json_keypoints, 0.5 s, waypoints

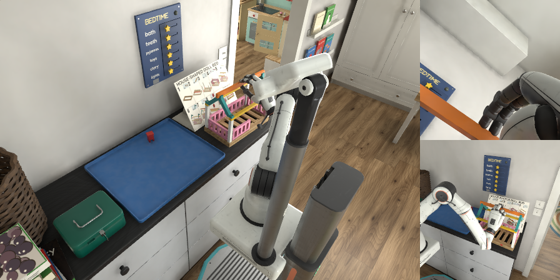R 507 -454 290, 100 -8 0, 0 -2 100, 18, tips 21 47 176, 34 86 178, 9 86 178, -14 61 79, -31 59 72. Base. Camera -237 675 1086, 49 -57 -67, -75 -66 2
{"arm": {"points": [387.6, -443.9, 290.4, 507.2, -453.5, 271.5, 507.2, -454.2, 309.4], "thumb": [21.5, 47.0, 176.3], "index": [33.6, 86.1, 177.6], "middle": [9.2, 86.2, 178.1], "ring": [-14.5, 61.0, 79.4], "little": [-31.1, 59.0, 72.1]}, "base": [0.0, 0.0, 0.000]}

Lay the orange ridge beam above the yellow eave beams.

{"arm": {"points": [387.7, -443.0, 286.5, 507.3, -452.8, 276.6, 507.2, -453.1, 296.6], "thumb": [23.2, 62.0, 172.3], "index": [32.6, 79.0, 175.6], "middle": [8.2, 79.4, 175.1], "ring": [-15.0, 60.9, 79.4], "little": [-30.5, 58.9, 72.3]}}
